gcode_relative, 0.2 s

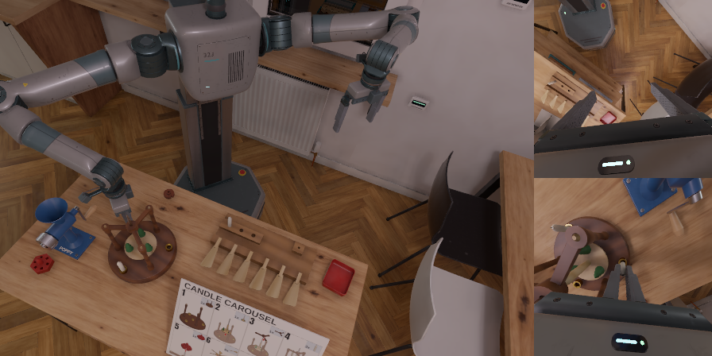R 383 -465 107, 0 0 -100, -100 -3 0, 13. L 500 317 405, 0 0 -100, 0 100 0, 128. Base. Camera 1081 -379 1185, -50 33 -80, 44 89 10

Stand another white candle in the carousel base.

T1 G91 G1 X0.0 Y-0.1 Z-2.0 A0.0 B0.0 C0.0 S8.9
